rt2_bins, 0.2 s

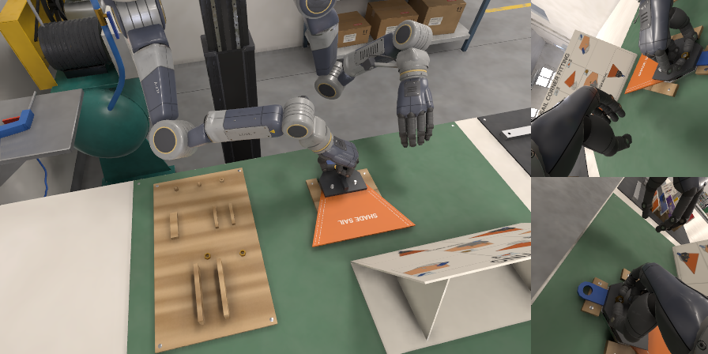R 397 203 12, -1 0 -100, 14 99 -1, 3, tips 18 34 106, 18 61 108, 7 43 70, -10 40 61, -21 40 55. L 400 377 96, 33 18 -93, -83 52 -20, 30, tips 15 -24 125, 21 -69 126, 4 -69 125, -12 -70 122, -27 -72 109. Base. Camera 909 -79 699, -61 11 -78, 22 98 -3

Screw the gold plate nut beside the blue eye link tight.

0 128 129 128 128 128 199 235 128 127 127 128 129 128 128 128 128 128 128 128 128 128 128 128 128 128 128 128 128 176 128 128 128 128 128 128 128 128 128 128 128 128 128 128 128 128 128 128
